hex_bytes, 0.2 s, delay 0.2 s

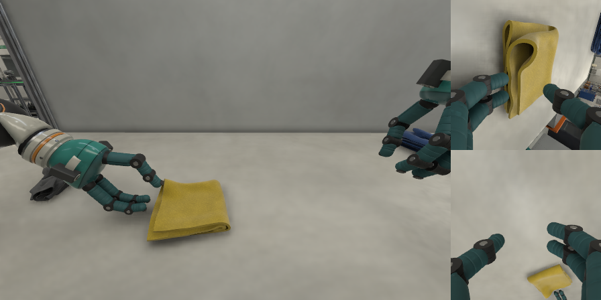R 287 121 234, -26 97 4, -30 -4 -95, 49, tips 0 -34 146, 12 32 147, -12 32 147. L -152 205 249, 79 61 8, 60 -79 7, 39, tips 0 29 145, 12 -28 147, -12 -28 147. Base. Head 0 25. Camera 1059, 0 42 91, 100 0 0

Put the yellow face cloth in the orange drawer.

8008008008008008009C78008008008008008008008008008028137678B17FF7FBAFD800800800800800800800800800800800800800800
